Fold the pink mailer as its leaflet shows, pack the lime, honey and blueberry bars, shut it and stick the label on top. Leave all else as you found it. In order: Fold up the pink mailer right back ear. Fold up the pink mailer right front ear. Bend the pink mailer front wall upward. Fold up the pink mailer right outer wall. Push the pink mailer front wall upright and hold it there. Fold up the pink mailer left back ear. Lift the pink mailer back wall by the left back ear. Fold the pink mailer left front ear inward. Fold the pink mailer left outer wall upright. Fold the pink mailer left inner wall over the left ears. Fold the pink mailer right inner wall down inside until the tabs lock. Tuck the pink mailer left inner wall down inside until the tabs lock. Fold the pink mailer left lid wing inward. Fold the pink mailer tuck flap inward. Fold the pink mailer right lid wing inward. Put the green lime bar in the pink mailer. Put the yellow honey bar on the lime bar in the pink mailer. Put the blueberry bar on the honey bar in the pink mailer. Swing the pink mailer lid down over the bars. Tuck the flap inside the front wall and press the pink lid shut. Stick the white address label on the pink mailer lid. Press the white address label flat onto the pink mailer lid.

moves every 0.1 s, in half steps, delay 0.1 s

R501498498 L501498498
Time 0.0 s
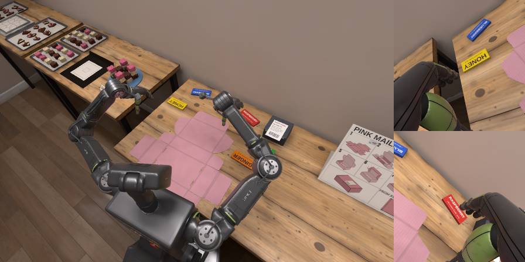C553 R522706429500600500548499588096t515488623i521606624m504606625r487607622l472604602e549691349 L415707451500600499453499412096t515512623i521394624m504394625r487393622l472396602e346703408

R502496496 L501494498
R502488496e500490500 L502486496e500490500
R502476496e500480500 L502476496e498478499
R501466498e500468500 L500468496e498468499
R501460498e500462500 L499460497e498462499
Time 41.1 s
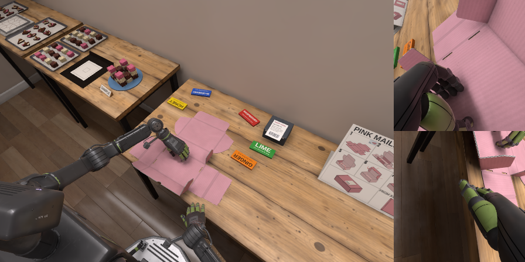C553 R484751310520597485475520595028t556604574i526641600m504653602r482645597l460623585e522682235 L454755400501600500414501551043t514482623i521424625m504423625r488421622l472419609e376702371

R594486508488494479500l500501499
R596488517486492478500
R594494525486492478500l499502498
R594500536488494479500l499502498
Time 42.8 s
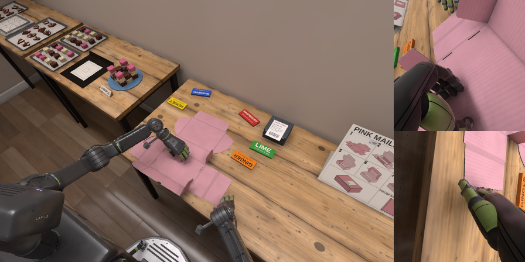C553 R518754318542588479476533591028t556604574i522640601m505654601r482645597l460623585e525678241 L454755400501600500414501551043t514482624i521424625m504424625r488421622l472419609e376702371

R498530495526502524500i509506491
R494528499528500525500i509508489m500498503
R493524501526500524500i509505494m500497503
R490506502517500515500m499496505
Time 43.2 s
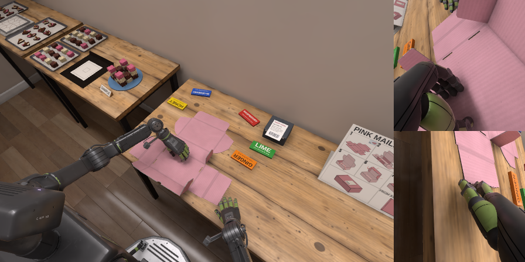C553 R518761317526596497475509596029t556604574i526643595m506655601r482645597l460623585e523676231 L454755400501600500414501551043t514482624i521424625m504424625r488421622l472419609e376702371

R487486505i508504496m499497503
R485474508501496503500m499500499
R482470509i508503497m499500499
R479470512m500503496
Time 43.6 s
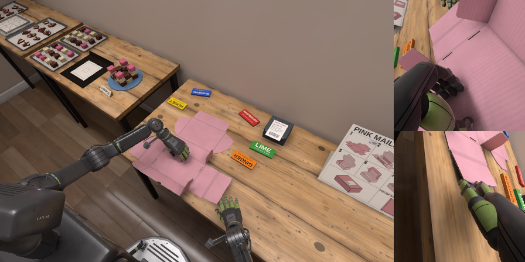C553 R518758317522598502476503597027t556604574i527643596m505650607r482645597l460623585e523675228 L454755400501600500414501551043t514482624i521424625m504424625r488421622l472419609e376702371

R476472513i508506493
R473472514i508505494m500504495
R472474516
R472478517i508504495
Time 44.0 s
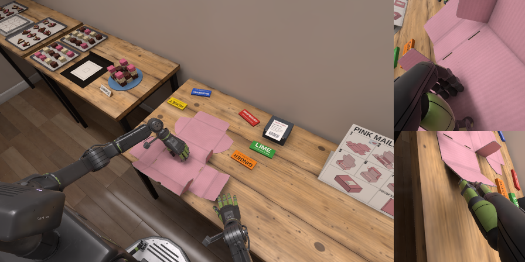C553 R515752319521598503476502597028t556604574i527644595m505650606r482645597l460623585e523673228 L454755400501600500414501551043t514482624i521424625m504424625r488421622l472419609e376702371

R472486516m500499500
R479494512i507500500m500503496
Ri506497503
Ri505495506
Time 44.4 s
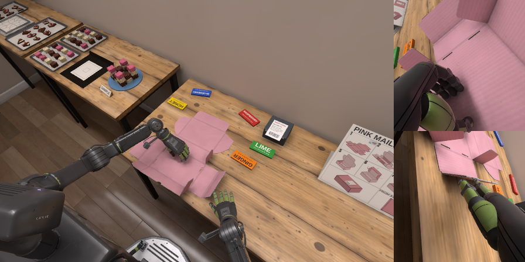C553 R512749321521598504476501597030t556604574i529649589m504649608r482645597l460623585e524673229 L454755400501600500414501551043t514482624i521424625m504423625r488421622l472419609e376702371

Ri504495506
R493504501i504497504
Ri504497504
Ri504496504
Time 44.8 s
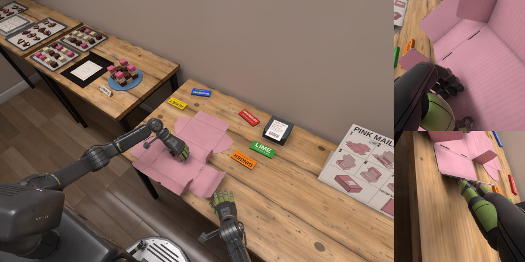C553 R512749321521598504476501597029t556604574i528647593m504650606r482645597l460623585e524673228 L454755400501600500414501551043t514482624i521424625m504423625r488421622l472419609e376702371

R493506501i504495506
R504516495
R514530489i505496504
R515538487i506498502
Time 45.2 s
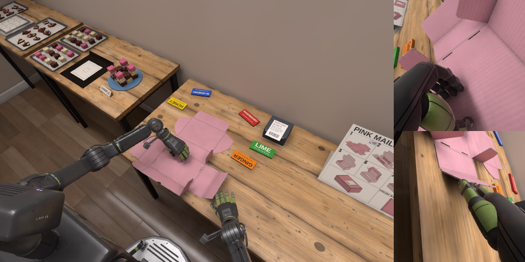C553 R514750320521598504476501597028t556604574i526643597m504650606r482645597l460623585e523673228 L454755400501600500414501551043t514482624i521424625m504423625r488421622l472419609e376702371

R511538490i506498501
R515528487i505500499
R520518485
R519524489i500502498
